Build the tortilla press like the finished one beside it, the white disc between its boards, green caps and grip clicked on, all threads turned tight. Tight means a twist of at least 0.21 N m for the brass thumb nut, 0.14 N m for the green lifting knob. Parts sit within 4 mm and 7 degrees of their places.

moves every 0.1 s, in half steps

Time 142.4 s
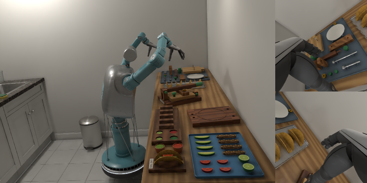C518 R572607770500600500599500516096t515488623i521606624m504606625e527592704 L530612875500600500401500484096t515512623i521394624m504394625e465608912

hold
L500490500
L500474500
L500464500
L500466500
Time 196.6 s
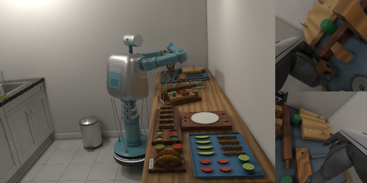C518 R589641869500600500576500565072t515488623i515605624m506543575e586604782 L579671949502598518401500513017t515475624i515431625m506456572e484625938

Lt501483496m500500497
Lt501482495i502519494m500500497
Li503518495m500500497
Lm500500497
Lm500500497
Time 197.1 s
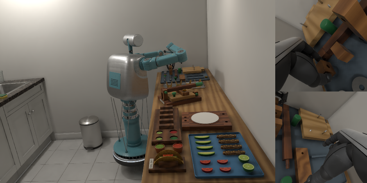C518 R589641869500600500576500565072t515488623i515605624m506543575e586604781 L579671949502598518401500513016t515475624i516432625m506456568e484625938

hold
Lm500500497
hold
Lm500500497
hold
R500500506500502500500t500503501i500490502 L500494500
R496500525503508500500t500508501i500485502 L497476500
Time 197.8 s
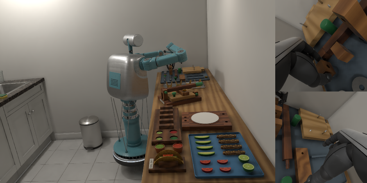C518 R589641869500600500577500564070t515488623i515604624m506543575e586604782 L579671949502598518401499513016t515475624i516432625m506456563e484625938

R491500548504518502500t500511501i500483501 L487458501
R485500574504528502500t500511500i500487500 L453456504
R481500594507534502500t500511500i500488500 L419466507e420484560
R479500603507536502500t500512500i500494500 L397478510e398488563
R479500603507538502500t500513500i500495500 L390486508e391496555
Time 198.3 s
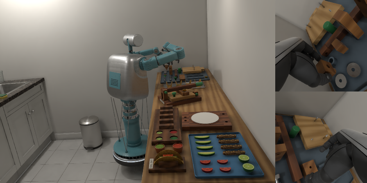C518 R585641890499600505590499543042t516505624i515581625m506543575e584602806 L565661950502598518401500513016t515475624i516432625m506456563e469621949

R481500602508538501500t500508500i500493500m500500499 L388496505e391502545
R479504603510538502500t501523497i502475495m500500497 L389504507e391504534
R481514602510536502500t500502500i500499500m500501500 L392512507
R481528597508534501500t499499500m500500501 L402518506
R483550590508532501500t499492501 L426520504
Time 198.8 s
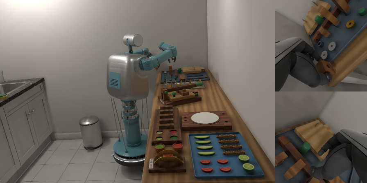C518 R580644917500599512599499510025t516519624i516573625m506544574e571602836 L537663952502598518401500513016t515475624i516432625m506456563e441622958

R485564583507530502500 L452514502
R487570573506526500500 L474506501
R489566563506522500500
R493556538504514499500i500501500 L500500500
R499544514
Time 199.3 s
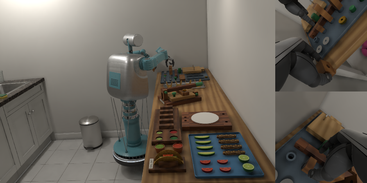C518 R577660934502599516599500488031t515515624i515578625m506543574e551613856 L530665952502598518401500513016t515475624i516432625m506456563e434623958

R504524502
hold
R500500500
hold
R500504500
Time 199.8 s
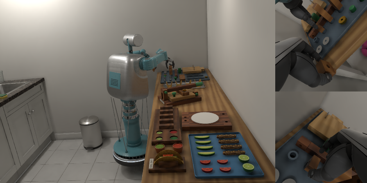C518 R577664935502599517599500488031t515515624i515579625m506543574e551614856 L530665952502598518401500513016t515475624i516432625m506456563e434623958

R502518499501500502500
R503532497
R503534497
R500530500
R500516500
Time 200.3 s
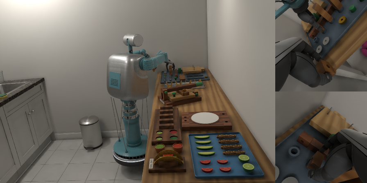C518 R578670934502598518599500488031t515515624i515579625m506543575e552618856 L530665952502598518401500513016t515475624i516432625m506456563e434623958

R500506500
R500500500500502500500
hold
hold
Rt500504500i500497500
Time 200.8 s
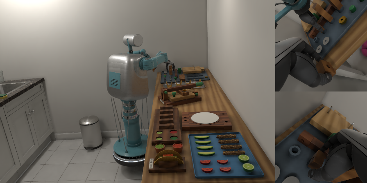C518 R577671934502598518599500487031t515515624i515579625m506543575e551618856 L530665952502598518401500513016t515475624i516432625m506456563e434623958

Rt500505500i500495500
Rt500505500
Rt500505500i500495500
Rt500504500i500495500
Rt500504500
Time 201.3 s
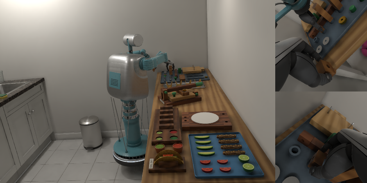C518 R577671934502598518599500487021t515522624i516572625m506543574e551618856 L530665952502598518401500513016t515475624i516432625m506456563e434623958

Rt500504500i500495500
Rt500504500i500495500
Rt500504500i499500500
Rt500504499i500495499m500500499
Rt500511497i501488497m500500497
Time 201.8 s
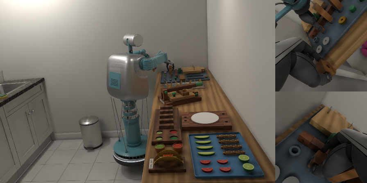C518 R577671934502598518599500487017t515525625i515570626m506543574e551618856 L530665952502598518401500513016t515475624i516432625m506456563e434623958

Rt501517495i502481494
Rm500500497
Rt502518495i503481495m500500497
Ri503482495m500500497
R500500500m500500497
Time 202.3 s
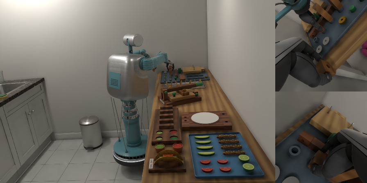C518 R577671934502598518599500487016t515525624i515569625m506543569e551618856 L530665952502598518401500513016t515475624i516432625m506456563e434623958

Rm500500497
R500496500 L500496500
R500476500m500500497 L500478500
R502450499 L500456500
R506424492t501518495m500500497 L500434500
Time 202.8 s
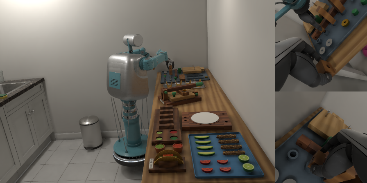C518 R578664934502598518599500487016t515525624i515568625m506544565e552615856 L530658952502598518401500513016t515475624i516432625m506456563e435621958

R509408486 L500418500
R514396485 L500406500e513458499
R518400479m500501499 L500406500e514452498
R532426464 L499410498
R543458452 L500420500
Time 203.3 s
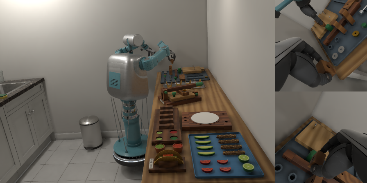C518 R584641927502598518599500487016t515525624i515568625m506544563e557602850 L530634952502598518401500513016t515475624i516432625m506456563e438611958

R541482453 L503440500
R531494465 L502460499
R515500481 L498480501
Lt503482495m500499500
L500500500
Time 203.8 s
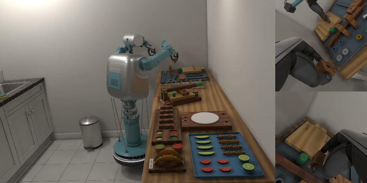C518 R589640921502598518599500487016t515525624i515568625m506544563e565601843 L530627952502598518401500513016t516475624i516432625m506455563e440607957

hold
hold
hold
B499498499
B498494496
Lt501482495 B496489491
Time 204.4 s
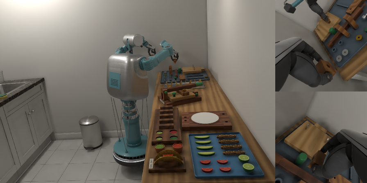C518 R590640920502598517599500486016t515525624i515568625m506544563e565601841 L531627951502598517401500513016t516475624i516432625m506455563e441607956

B494484486
B492478482
B491473479
B489468475
B487463471
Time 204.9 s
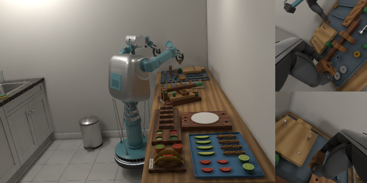C518 R601640897503598517598500479016t515525624i515568625m506544563e571601820 L545627932503598517402500521016t516475624i516432625m506455563e456607944

B484459467
B483455464
B482451460
B480448457
B478445455
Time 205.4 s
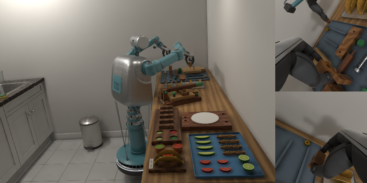C518 R619640848506598517594500465016t515525624i515568625m506544563e578601777 L569627892506598517406499535016t516475624i516432625m506455563e482607916

B477442453
B477439451
Lt500483495i502519494 B476437449
B475435448
B474434447
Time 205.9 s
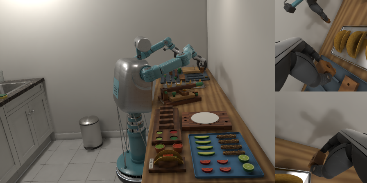C518 R632640781509598515585501448016t515525624i515568625m506544563e578601719 L591627833509598515415499552016t515475624i515432625m506455563e510607874

B473434446
B473434446
B474433446
B474433446
B474435447
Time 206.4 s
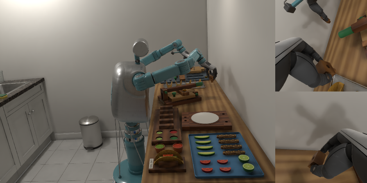C518 R630640706512598513572501431016t515525624i515568625m506544563e564601657 L601627766512598513427499569017t515475624i515432625m506455563e531607823

B475436448
L497500503499500498500 B476438449
L500500500 B476440451
B477442453
B479445456
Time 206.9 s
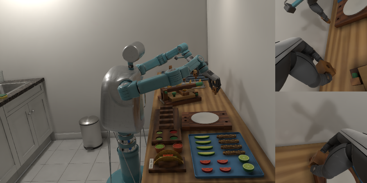C518 R615640639514598511558501418016t515525624i515568625m506544563e541601603 L597627703514598510442500582017t515475624i515432625m506455563e540607773

B481448458
B482452461
B483456464
B485460468
B487465472
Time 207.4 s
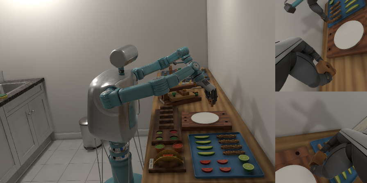C518 R594640591516598509545501411016t515525624i515568625m506544563e516601567 L587627657516598508455500589017t515475624i515432625m506455563e540607734

B489469475
B491474479
B493479483
B495485488
B496490492
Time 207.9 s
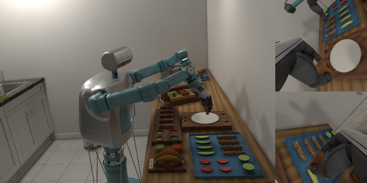C518 R582640567516598507538501408016t515525624i515568625m506544563e502601549 L579627634516598507462500592017t515475624i515432625m506455563e539607715

hold
hold
hold
hold
hold
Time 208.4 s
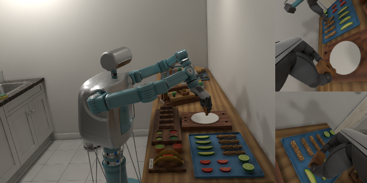C518 R581640566516598507538500407016t515525624i515568625m506544563e501601548 L578627633516598507462500593017t515475624i515432625m506455563e538607713

hold
hold
R500484500 L516512494500490500500
R500468500 L533524487500478500500
R500462500 L552536478500464500500
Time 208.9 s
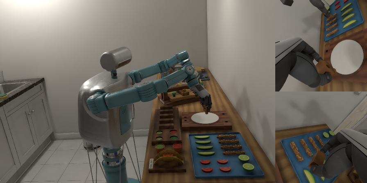C518 R580636566516598507538500407016t515525624i515568625m506544563e500599549 L582629631516598508455500589017t515475624i515432625m506455563e539608711

R500470500 L565546475500456500500
R500482500 L573552471500450500500
L577554470500448500500
L579556468502446499500
L580556470500446497500
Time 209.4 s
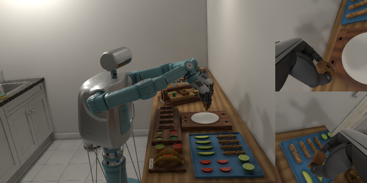C518 R580632566516598507538500407016t515525624i515568625m506544563e500597550 L600643624509599514421499561017t515475624i515432625m506455563e544611695

L580556470500446497500e509508407
L577554470500448497500
L570552473500454497500
L560552477500460500500
L536546487500474500500
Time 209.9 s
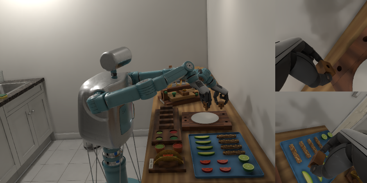C518 R581632566516598507538500407016t515525624i515568625m506544563e500597550 L619657617502598517402499521017t515475624i515432625m506455563e544614667

L513538494500490497500
L503524500
hold
hold
hold
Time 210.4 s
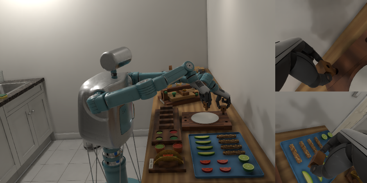C518 R580632566516598507538500407016t515525624i515568625m506544563e500597550 L621662616503598517401500517017t515475624i515432625m506455563e543617663

L502502499501500502500
L502504499501502502500
L502506499501502502500
L500510500
L500512500
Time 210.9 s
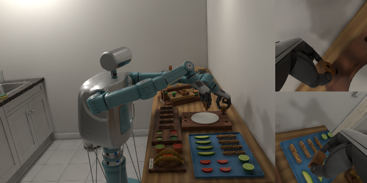C518 R580632566516598507538500407016t515525624i515568625m506544563e500597550 L621664616502598518402498518017t515475624i515432625m506455563e543617661

L500512500
hold
L500502500
hold
hold
L500512500
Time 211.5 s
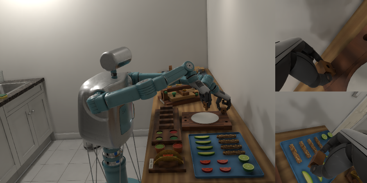C518 R580632566516598507538500407016t515525624i515568625m506544563e500597550 L621665616502598518402498518017t515475624i515432625m506455563e543618662

L500520500
L500516500
hold
hold
hold
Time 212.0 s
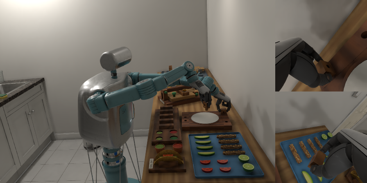C518 R580632566516598507538500407016t515525624i515568625m506544563e500597550 L621668616502598518402498518017t515475624i515432625m506455563e543620662

Lt500491498i501509498
Lt501500500i500501500
L500500500t500501500i500499500
Lt500501500i500498500
Lt500502500i500498500
Lt500502500i500498500
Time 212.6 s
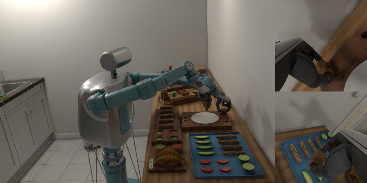C518 R580632566516598507538500407016t515525624i515568625m506544563e500597550 L621668616502598518402498518021t515478624i515429625m506455563e543620662

Lt500507500i500494500m500501504
Lt500505500i500494500m500500506
Lm500500506
Lm500500506
Lm500501505
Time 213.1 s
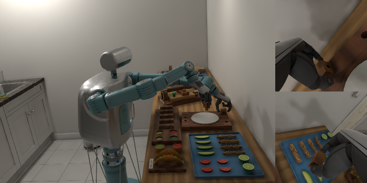C518 R580632566516598507538500407016t515525624i515568625m506544563e500597550 L621668616502598518402498518029t515483624i515423625m506456571e543620662

Lm500501504
hold
hold
L500480500m500500501
L497458500
L484440506
